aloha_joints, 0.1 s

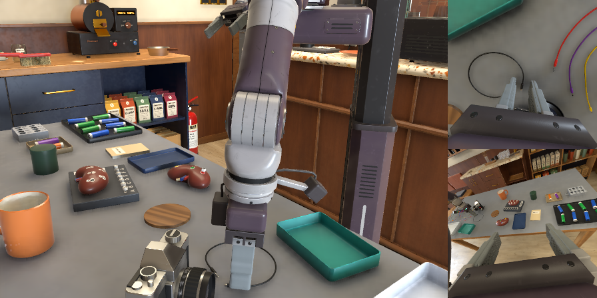R joints 16 -13 72 116 -84 -60 -167, 306 -57 320, 36 79 -50, 87 -47 -12, 94. L joints 91 81 32 23 6 44 -86, 64 694 27, 7 0 -100, -16 99 -1, 28. Torso joints 869. Camera -37 1160 375, 25 -91 -33, -96 -26 0
[1.591, 1.422, 0.552, 0.396, 0.096, 0.773, -1.497, 0.30, 0.276, -0.232, 1.265, 2.032, -1.467, -1.041, -2.912, 1.00, 0.869]

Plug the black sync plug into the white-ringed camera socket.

[1.591, 1.452, 0.531, 0.383, 0.096, 0.777, -1.487, 0.30, 0.275, -0.232, 1.265, 2.032, -1.466, -1.041, -2.912, 1.00, 0.869]
